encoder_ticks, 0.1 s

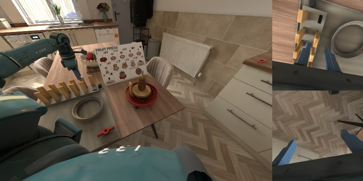R joints -1 118 24 114 -55 98 -147, 327 -352 342, 0 0 -100, 0 100 0, 110. L joints 97 86 -91 82 -90 96 -41, 385 580 175, 0 0 -100, -60 -80 0, 33. Torso joints 333. Base. Head 26 43. Camera 104 36 506, 66 32 -68, 43 -90 0
2041,3388,2325,3348,1424,3159,375,110,3152,3030,1013,2978,1020,3141,1578,33,333,0,0,2048,2341,2538

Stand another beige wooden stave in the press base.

2041,3388,2325,3348,1424,3159,374,110,3092,3038,984,2974,1028,3051,1545,33,333,0,0,2048,2339,2537
